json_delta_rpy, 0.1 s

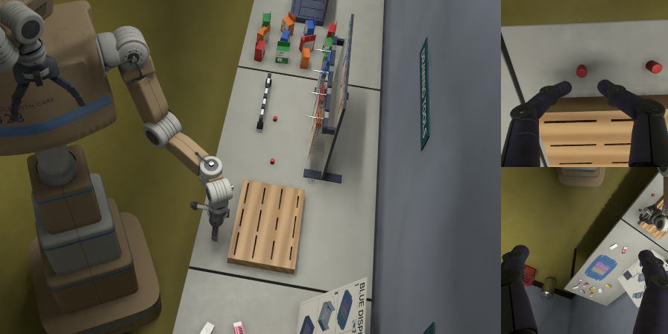R 253 49 702, 9 0 -100, 0 100 0, 126, tips 0 -74 146, 0 74 147. L 343 437 61, 0 0 -100, -87 50 0, 30, tips 0 24 146, 0 -23 147. Base. Camera 1194 107 1729, -52 26 -82, 35 93 7

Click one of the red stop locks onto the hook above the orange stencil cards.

{"right": {"position": {"x": 0.3, "y": 0.0, "z": -0.1}}, "left": {"position": {"x": 1.0, "y": -0.9, "z": -9.9}}}
